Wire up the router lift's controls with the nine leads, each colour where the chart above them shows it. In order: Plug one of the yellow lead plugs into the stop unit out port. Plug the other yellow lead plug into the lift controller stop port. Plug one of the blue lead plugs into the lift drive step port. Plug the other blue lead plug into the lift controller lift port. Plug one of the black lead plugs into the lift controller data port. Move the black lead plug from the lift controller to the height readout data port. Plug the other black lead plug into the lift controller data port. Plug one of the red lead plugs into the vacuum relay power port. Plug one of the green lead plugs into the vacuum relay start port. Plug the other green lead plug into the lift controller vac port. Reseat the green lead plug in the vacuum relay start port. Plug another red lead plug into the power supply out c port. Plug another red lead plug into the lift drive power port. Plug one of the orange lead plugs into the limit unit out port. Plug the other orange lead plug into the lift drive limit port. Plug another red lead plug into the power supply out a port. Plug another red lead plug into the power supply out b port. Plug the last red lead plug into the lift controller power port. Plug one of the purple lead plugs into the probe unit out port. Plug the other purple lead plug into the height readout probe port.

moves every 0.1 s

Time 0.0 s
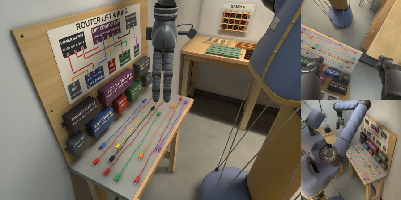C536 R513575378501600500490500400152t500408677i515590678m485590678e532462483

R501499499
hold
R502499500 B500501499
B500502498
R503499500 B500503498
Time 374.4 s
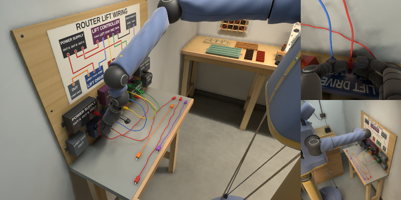C536 R449672425466590528455510411024t500476659i515523660m485523660e527543485

Re499502497
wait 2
Rm500499500
Rt500505500i500495500m500496500
hold
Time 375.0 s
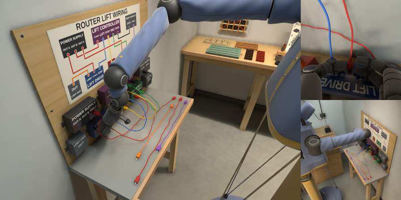C536 R449672425466590528455510411022t500477659i515522660m485522660e527543484

Ri500495500m500496500
Rt500503500i500495500m500496500
Rt500498499i500495500m500496500
Rt500498499i500495500m500496500
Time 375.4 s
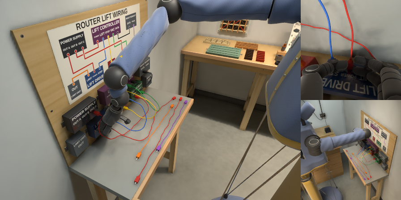C536 R449672425466590528455510411013t500480659i515515660m485517660e527543484

Ri500495500m500496500
Rt500499500i500495500m500496500
Ri500495500m500496500
Ri500495500m500496500
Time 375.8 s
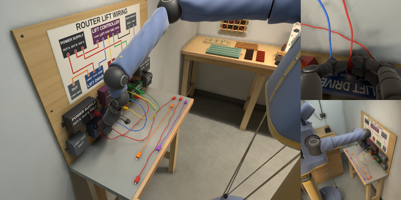C536 R449672425466590528455510411010t500478658i515510660m485513660e527543484

Ri500495500m500501500
Rt500502500i500499500m500499500
Rt500512495i500493495m500492496
Rt500522488i500485490m500484491
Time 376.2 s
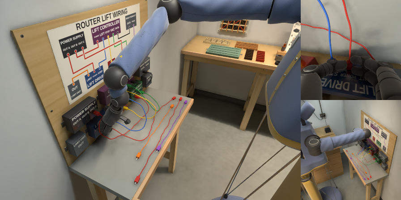C536 R449672425466590528455510411008t500480658i515508660m485512660e527543484

Rt500527482i500479485m500478486
Ri500479486
Rt500526482m500477485
Ri500478485m500476485
Rt500526482
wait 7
R499500500
R497500501
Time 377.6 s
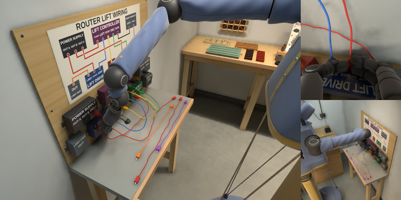C536 R449672425466590528455510411005t500482659i515508661m485513661e527543484

R495500502
R493500503
R491500504
hold
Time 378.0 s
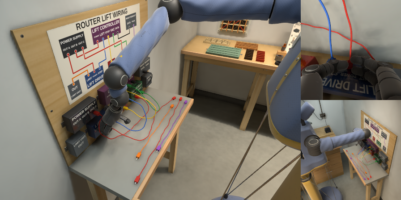C536 R449672425466590528455510411006t500482658i515508660m485513661e527543484

R493501503
R496501502
R498501501
R500501500
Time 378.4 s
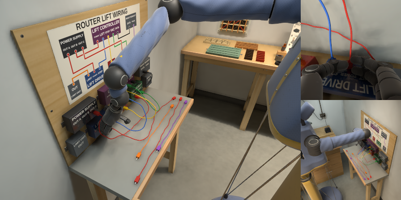C536 R449672425466590528455510411006t500482659i515508660m485513661e527543484

hold
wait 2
Rt500520488i500486490m500483490
Rt500506496i500502497m500498496
Rt500495500i500513500m500508499
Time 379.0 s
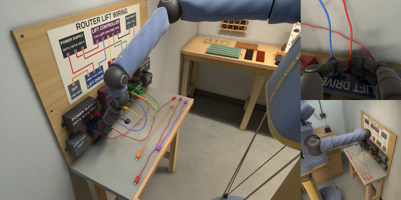C536 R449672425466590528455510411006t500482658i515508660m485513661e527543485

Rt500493500i500515500m500510499
Rt500492502i500515501m500511500
Ri500506500m500505500
Rt500499500m500501500
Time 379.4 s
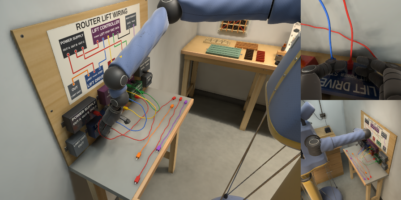C536 R449673426466590528455510411026t500475659i515524660m485524660e527544485

Ri500499500
R500499499i500499500
Rt500501500
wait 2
R501498498
R502495497
